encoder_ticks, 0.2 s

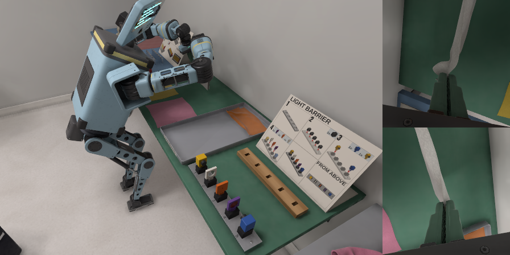R joints 133 24 -89 94 -94 91 -19, 571 -88 176, 27 -2 -96, 96 -2 27, 2. L joints 130 31 -85 97 -96 92 -25, 572 125 177, 28 -1 -96, -96 2 -28, 2. Torso joints 348. Base. Camera -133 -1275 830, 35 70 -62, 89 -45 0
3556,2322,1040,3113,975,3084,1828,2,3525,2397,1082,3157,955,3092,1769,2,348,0,0,2048

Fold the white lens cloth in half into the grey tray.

3558,2389,1036,3189,932,3064,1833,0,3528,2362,1076,3184,909,3079,1835,1,348,0,0,2048
